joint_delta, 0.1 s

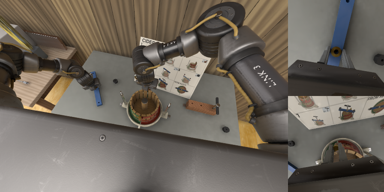R joints 93 -15 -120 91 -68 -13 26, 473 44 916, 29 -6 -96, -16 -99 1, 15. L joints 74 51 -123 93 -37 -30 -23, 489 445 777, 28 16 -95, 50 -87 0, 36. Torso joints 821. Base. Camera 113 11 1497, 45 8 -89, 17 -99 0

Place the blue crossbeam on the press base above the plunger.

R500499500499500500500511 L507505501509492499503490 B500500500
